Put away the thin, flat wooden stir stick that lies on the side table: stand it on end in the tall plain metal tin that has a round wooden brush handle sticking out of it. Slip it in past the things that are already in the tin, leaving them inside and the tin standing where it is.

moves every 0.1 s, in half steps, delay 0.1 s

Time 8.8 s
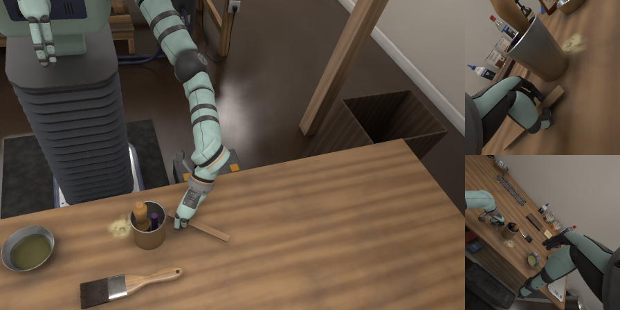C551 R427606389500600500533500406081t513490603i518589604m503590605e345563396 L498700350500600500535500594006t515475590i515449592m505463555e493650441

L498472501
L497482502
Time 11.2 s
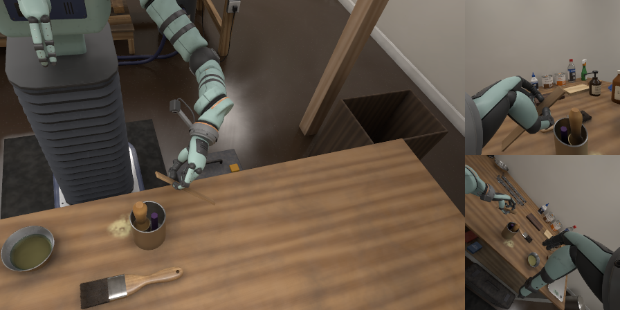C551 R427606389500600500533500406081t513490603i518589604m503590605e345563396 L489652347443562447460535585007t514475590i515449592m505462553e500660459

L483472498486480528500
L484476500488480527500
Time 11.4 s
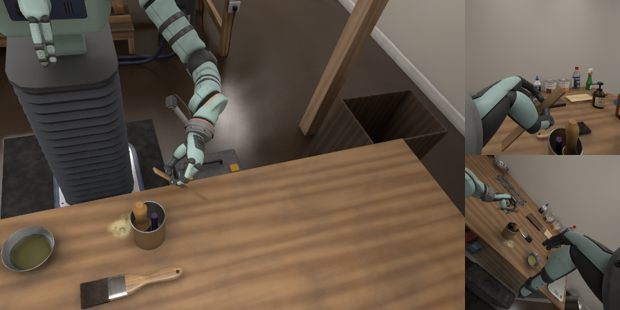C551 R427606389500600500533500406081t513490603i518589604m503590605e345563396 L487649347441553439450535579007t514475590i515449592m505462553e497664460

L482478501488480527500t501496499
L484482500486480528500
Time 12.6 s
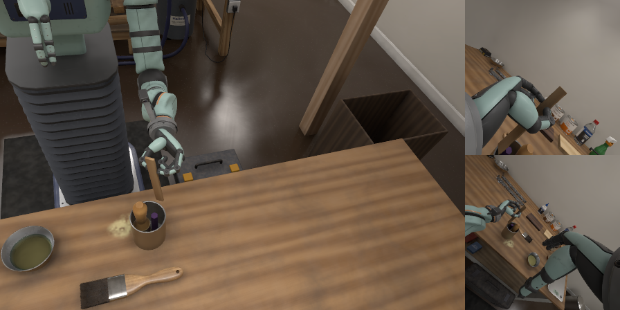C551 R427606389500600500533500406081t513490603i518589604m503590605e345563396 L480641345461496408408506539007t515476591i515449591m505462553e458682455

L495502503496492509500e472500495
L497502502498496505500
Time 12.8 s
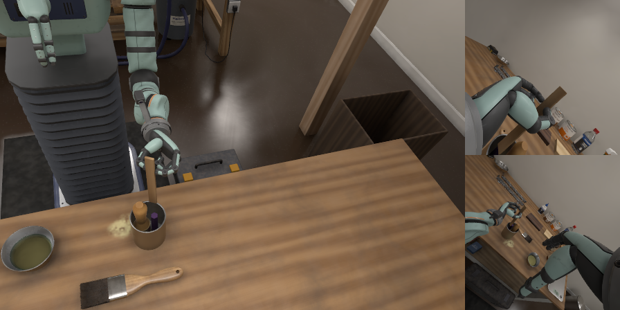C551 R426606389500600500533500406081t513490603i518589604m503590605e345563396 L479641344465492407406502535007t515476591i515449591m505462553e455683455

L498500501
hold
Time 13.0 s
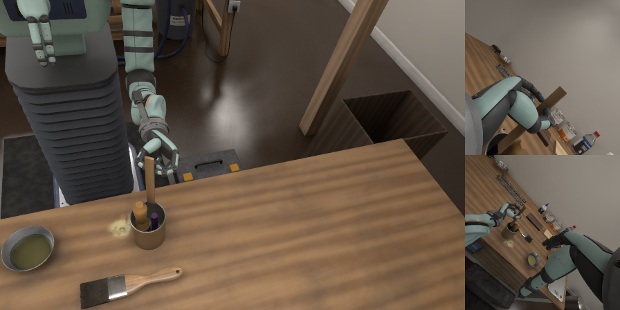C551 R426606389500600500533500406081t513490603i518589604m503590605e345563396 L479641344466491406406500534007t515476591i515449591m505462553e454683455

hold
L499502503497504499500
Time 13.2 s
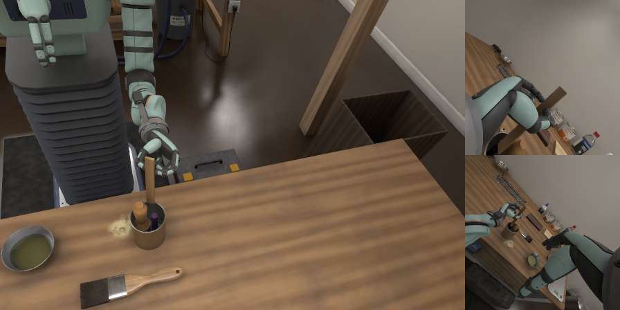C551 R427606389500600500533500406081t513490603i518589604m503590605e345563396 L479641344466491406406500534007t515476591i515449591m505462553e454682455

L500504504495508498500
L501508506494514497500
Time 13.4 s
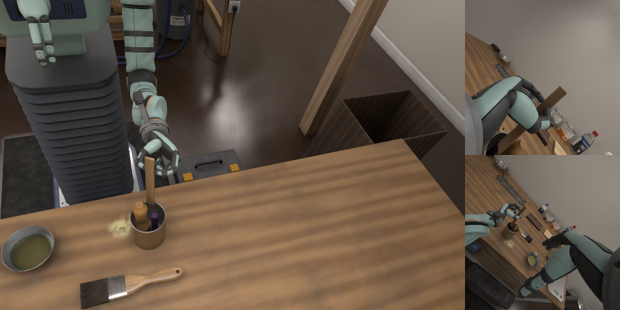C551 R426606389500600500533500406081t513490603i518589604m503590605e345563396 L479642344463489408407501537007t515476591i515449591m505462553e457683456

L504514507492516498500
L503524505495510498500
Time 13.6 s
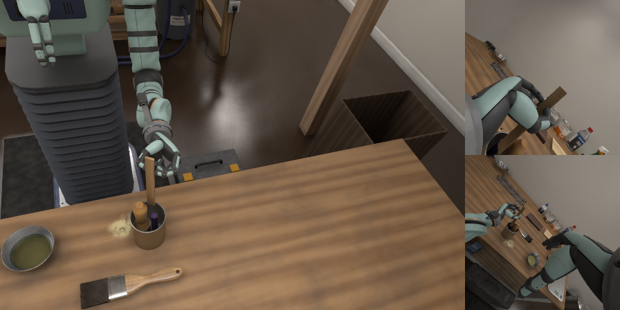C551 R426606389500600500533500406081t513490603i518589604m503590605e345563396 L479643345458487410409504542007t515476591i515449591m505462553e462683458

L499534503497506499500
L498548501
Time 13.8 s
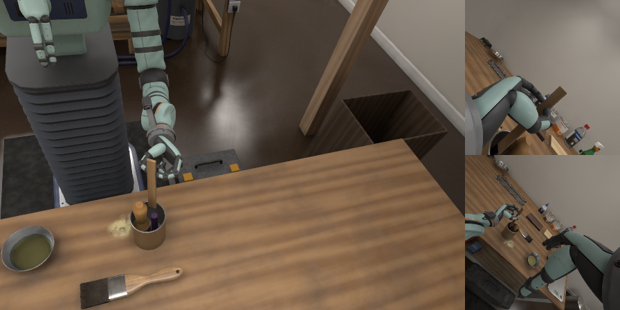C551 R427606389500600500533500406081t513490603i518589604m503590605e345563396 L480647345456486411410504544007t515476591i515449591m505462553e464684460

L497562502
L497572504
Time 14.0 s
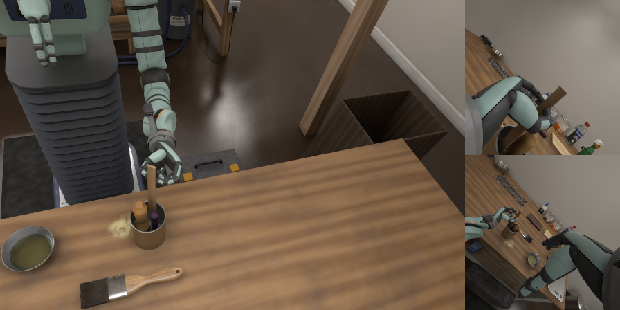C551 R427606389500600500533500406081t513490603i518589604m503590605e345563396 L479653345455486412410504544007t515476591i515449591m505462553e464685462

L499572503
L499566503
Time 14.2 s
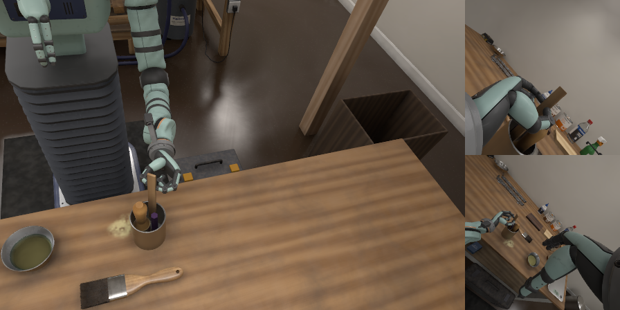C551 R427606389500600500533500406081t513490603i518589604m503590605e345563396 L479662345456486412410504544007t515476591i515449591m505462553e463686464

L498552501
L498534501
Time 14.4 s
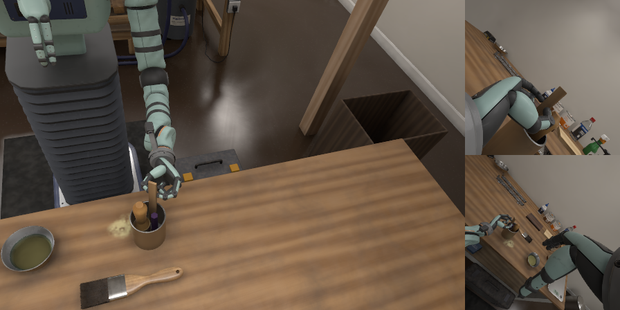C551 R427606389500600500533500406081t513490603i518589604m503590605e345563396 L480668345456486412410504544007t515476591i515449591m505462553e463686465

L498516501
L498506501
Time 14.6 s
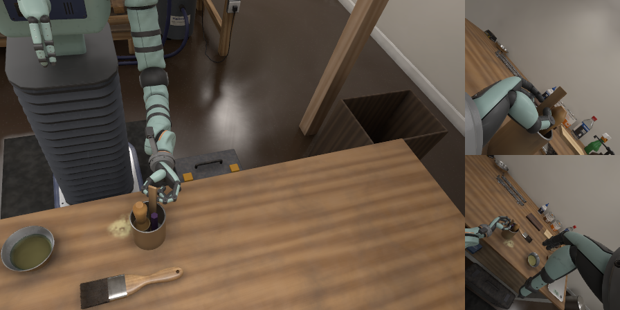C551 R427606389500600500533500406081t513490603i518589604m503590605e345563396 L480670345456486412410504544007t515476591i515449591m505462553e463686465

Lt500495497
hold
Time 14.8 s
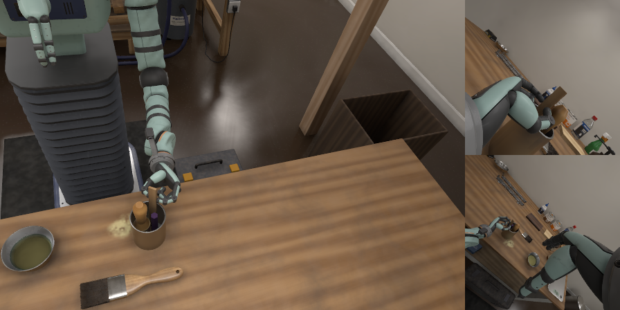C551 R427606389500600500533500406081t513490603i518589604m503590605e345563396 L479670345455486412410504544007t515476591i515449591m505462553e463686465

hold
L499500503t500497499i501502499
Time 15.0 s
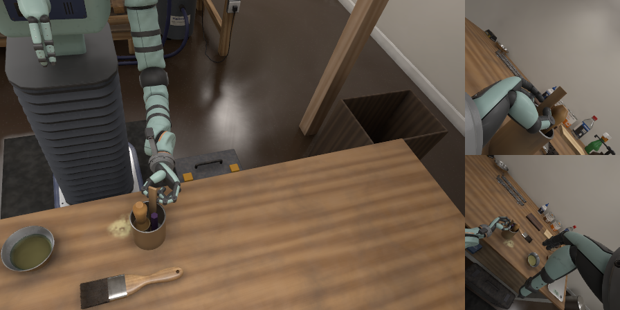C551 R427606389500600500533500406081t513490603i518589604m503590605e345563396 L479670345455486412410504544007t515475591i515449591m505462553e463686465

L500500504t500500501i500501500
Lt500501500i500499500
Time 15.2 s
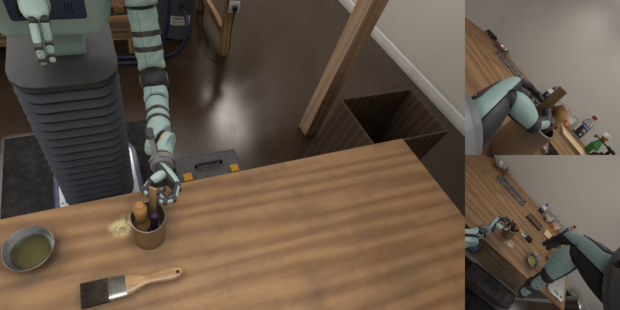C551 R427606389500600500533500406081t513490603i518589604m503590605e345563396 L480670345455486412410504544007t515476591i515449591m505462553e463686465

L500498504t500502500i500498500
L502496508t500503500i500497500
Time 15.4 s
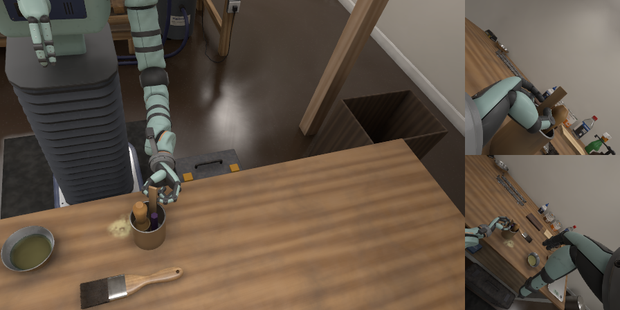C551 R427606389500600500533500406081t513490603i518589604m503590605e345563396 L480670346455486412410504544008t515476591i515448591m505462553e463686465

L504492516t499506501i499493500m500501503
L510486526t498510500i498488500m500501506
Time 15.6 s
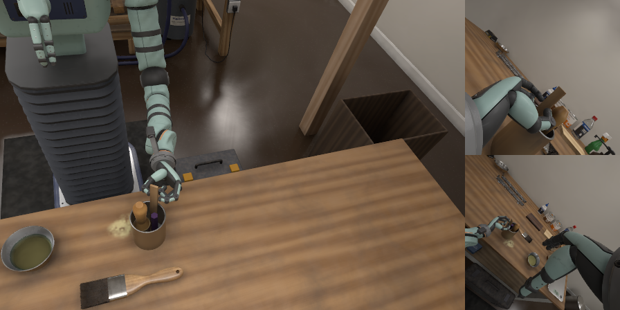C551 R427606389500600500533500406081t513490603i518589604m503590605e345563396 L480669347456486412410504544012t515479591i515446591m505463554e464687467

L516476537t497510500i498486500m500501506
L522468547t498508500m500500505
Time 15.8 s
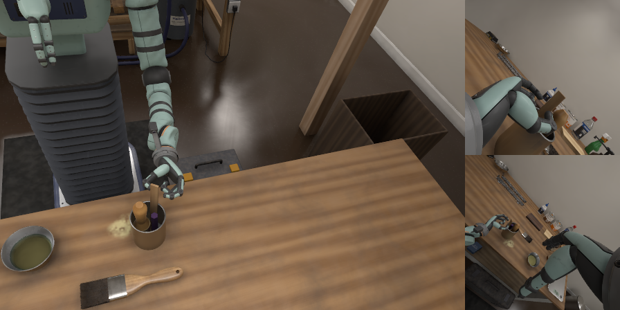C551 R427606389500600500533500406081t513490603i518589604m503590605e345563396 L482667351456486411410504544023t513486591i514437591m505464558e466688470

L527460556t498504499m500500504
L529456560t499502499
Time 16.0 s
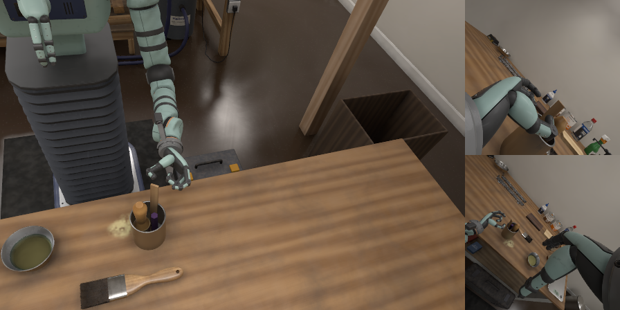C551 R427606389500600500533500406081t513490603i518589604m503590605e345563396 L485663357456486411410504544029t512489591i513432591m505464561e469688475

L527456556t501501499
L519466542
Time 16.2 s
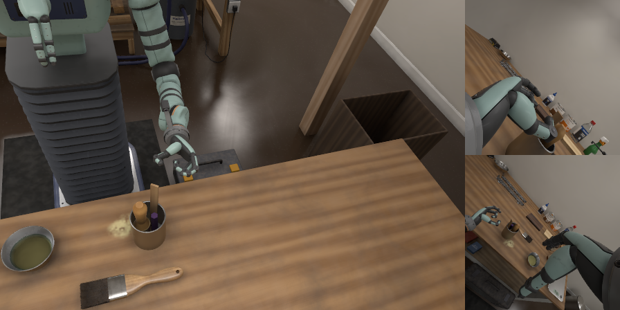C551 R427606389500600500533500406081t513490603i518589604m503590605e345563396 L489658363456486411410504544029t512490591i513432591m505464562e472688480

L510478526t501500500e521496521
L504490511e512498509
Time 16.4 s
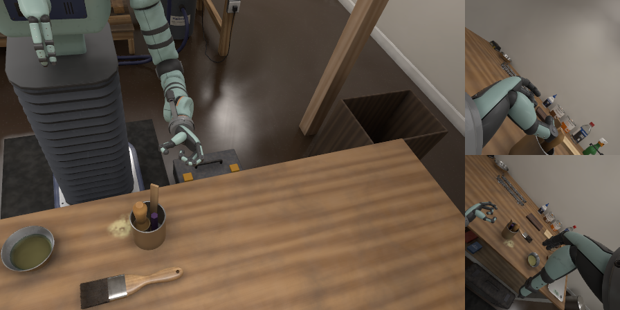C551 R427606389500600500533500406081t513490603i518589604m503590605e345563396 L490655366456486411410504544030t513490591i513432591m505464562e475688482

L500496504e505500502
Le502500499
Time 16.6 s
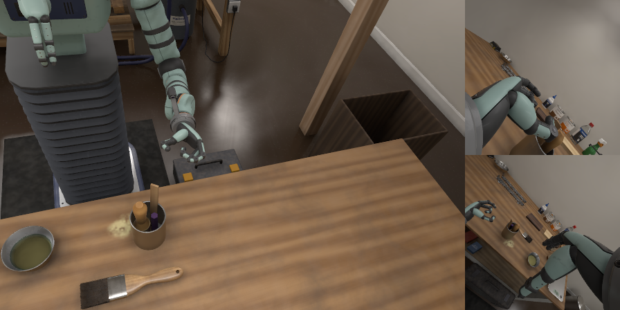C551 R427606389500600500533500406081t513490603i518589604m503590605e345563396 L490655367455486412411504544030t513490591i513432591m505464562e475688483

hold
hold
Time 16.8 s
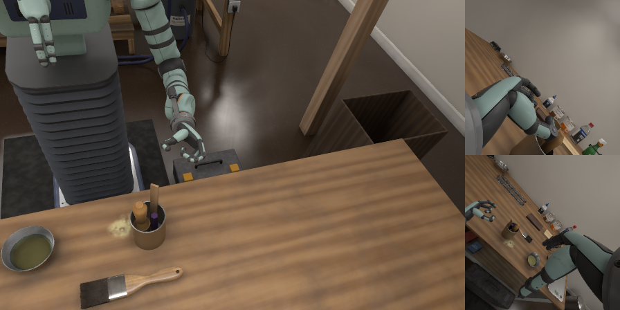C551 R427606389500600500533500406081t513490603i518589604m503590605e345563396 L490655367455486412411504544030t513490591i513432591m505464562e475688483

hold
hold
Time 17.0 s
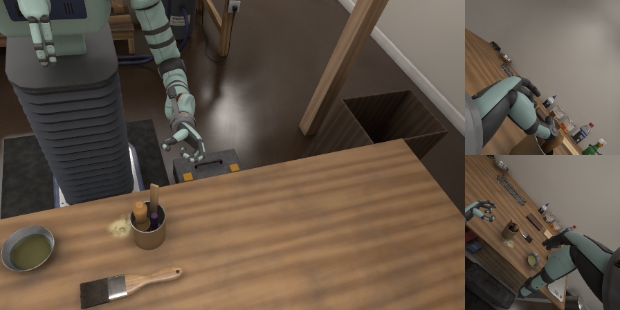C551 R427606389500600500533500406081t513490603i518589604m503590605e345563396 L490655367455486412411504544030t513490591i513432591m505464562e475688483

hold
hold
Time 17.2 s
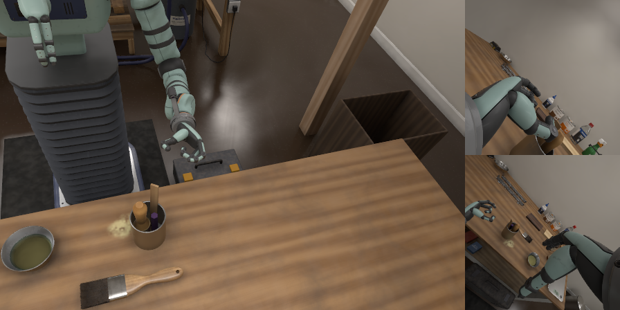C551 R427606389500600500533500406081t513490603i518589604m503590605e345563396 L490655367455486412411504544030t513490591i513432591m505464562e475688483

hold
hold
